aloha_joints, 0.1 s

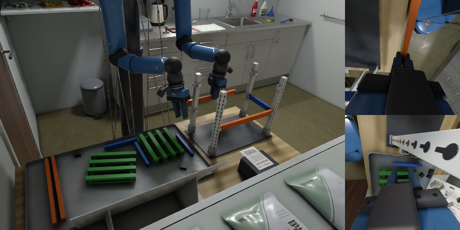R joints -11 -3 107 -2 -87 -84, 479 -149 133, 30 2 -95, 95 8 30, 31. L joints -12 5 96 0 -105 -94, 443 139 111, -8 2 -100, -96 28 8, 12. Torso joints 845. Base. Camera 1064 -825 730, -57 60 -56, 70 71 5
[-0.210, 0.088, 1.668, -0.005, -1.835, -1.642, 0.12, -0.185, -0.045, 1.861, -0.037, -1.515, -1.472, 0.33, 0.845, 0.000, 0.000, 0.000]

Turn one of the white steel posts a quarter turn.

[-0.210, 0.089, 1.669, -0.005, -1.836, -1.642, 0.00, -0.252, -0.104, 1.951, -0.091, -1.495, -1.100, 0.33, 0.845, 0.000, 0.000, 0.000]
